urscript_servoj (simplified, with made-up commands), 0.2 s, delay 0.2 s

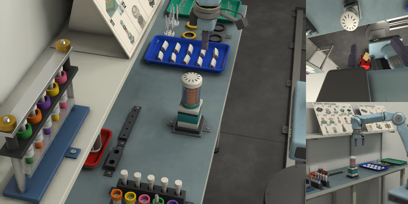R joints -19 18 21 82 -35 96 11, 460 273 278, 0 1 -100, 0 -100 -1, 72. Torso joints 399. Camera 310 1399 1001, 19 -75 -63, -97 -25 0
servoj([-0.3317, 0.3159, 0.3642, 1.4385, -0.6132, 1.6789, 0.1894])
rq_move(1)
set_torso([0.399])

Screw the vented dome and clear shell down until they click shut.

halt
